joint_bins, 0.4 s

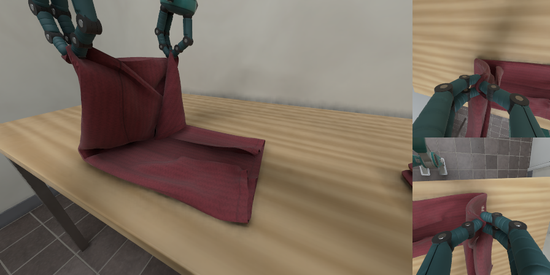R joints 124 -11 -60 51 91 -84 -2, 339 336 229, 0 27 -96, 1 96 27, 0, tips 0 -6 141, 12 6 144, -12 7 144. L joints 109 64 -81 77 -89 102 -55, 568 326 227, -2 27 -96, -1 -96 -27, 0, tips 0 5 141, 12 -8 145, -12 -6 144. Torso joints 448. Base. Head 26 29. Camera 187 40 217, 79 38 -48, 43 -90 0

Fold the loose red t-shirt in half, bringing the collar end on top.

116 140 125 155 123 133 139 0 128 128 128 128 128 128 128 128 128 128 123 126 132 125 128 137 0 128 128 128 128 128 128 128 128 128 128 128 128 128 128 128
